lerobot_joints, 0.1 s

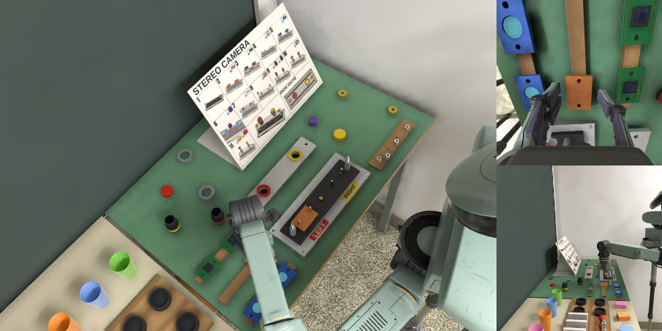R joints -74 99 80 125 76 93 59, 605 68 853, 0 0 -100, 94 -35 0, 64. Torso joints 589. Base. Camera 323 447 2007, 30 -45 -84, -91 -40 -11
{"j1.pos": -73.8, "j2.pos": 99.2, "j3.pos": 79.6, "j4.pos": 124.7, "j5.pos": 76.2, "j6.pos": 93.2, "j7.pos": 58.6, "grip.pos": 53, "t1.pos": 588.6, "forward.pos": 0.0, "left.pos": 0.0, "turn_left.pos": 0.0}

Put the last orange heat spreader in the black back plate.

{"j1.pos": -73.9, "j2.pos": 99.0, "j3.pos": 79.9, "j4.pos": 124.9, "j5.pos": 76.6, "j6.pos": 93.0, "j7.pos": 58.5, "grip.pos": 53, "t1.pos": 588.7, "forward.pos": 0.0, "left.pos": 0.0, "turn_left.pos": 0.0}
